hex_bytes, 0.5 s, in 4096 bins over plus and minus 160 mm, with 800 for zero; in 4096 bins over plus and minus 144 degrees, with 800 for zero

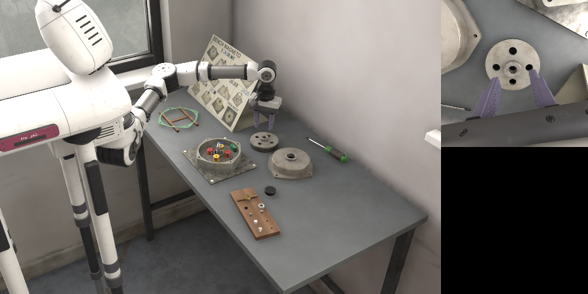R 160 973 1534, 0 100 0, -93 0 38, 44. Base. Camera 1065, 0 57 82, 100 0 0

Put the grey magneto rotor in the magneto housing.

7EF7E98CF80080080099E800800800
